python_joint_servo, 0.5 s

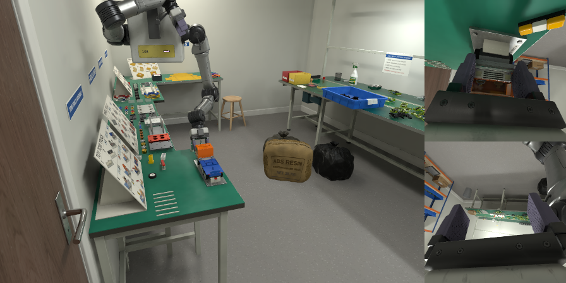R joints 103 -10 -64 122 89 -92 32, 207 166 647, 16 43 -89, -95 -16 -25, 94. L joints -7 13 -16 98 -9 -60 37, 431 247 70, 54 14 -83, -25 97 0, 59. Torso joints 566. Base. Camera 1739 260 674, -92 3 -40, 4 100 -1
right.servo_j([1.792, -0.174, -1.118, 2.130, 1.546, -1.598, 0.553])
right.gripper.move(0.094)
left.servo_j([-0.119, 0.231, -0.271, 1.714, -0.150, -1.044, 0.641])
left.gripper.move(0.059)
torso.move(0.566)
base.move(0.000, 0.000, 0.000)

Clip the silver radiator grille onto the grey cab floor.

right.servo_j([1.792, -0.173, -1.117, 2.129, 1.547, -1.599, 0.551])
left.servo_j([-0.112, 0.226, -0.271, 1.684, -0.153, -1.023, 0.643])
left.gripper.move(0.049)
